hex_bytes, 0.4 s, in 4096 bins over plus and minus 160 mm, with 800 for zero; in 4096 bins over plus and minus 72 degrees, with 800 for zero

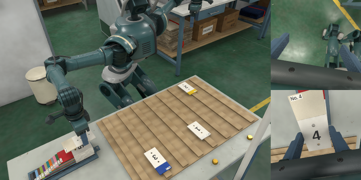R -247 651 518, -1 100 0, -56 0 83, 55. L 356 556 1356, 1 100 0, -47 1 -88, 110. Base. Camera 1570, -4 63 77, 100 6 0

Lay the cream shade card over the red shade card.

8D68378777FF80182B97C800800800800800800000800800800
